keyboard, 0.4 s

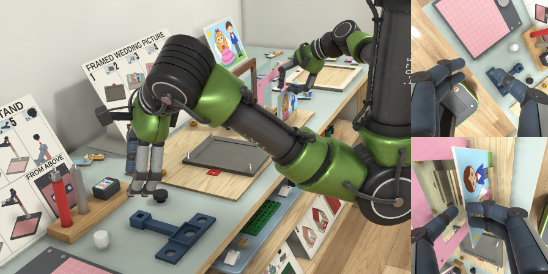R 218 565 1431, -37 90 21, 78 43 -45, 14, tips 0 -40 145, 12 -9 132, -12 -9 132. L -146 413 719, -34 94 6, -30 -17 94, 42, tips 0 30 146, 12 -29 147, -12 -29 147. Base. Camera 684, -3 44 90, 100 8 0

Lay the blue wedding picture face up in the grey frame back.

R> a2 f4 w1
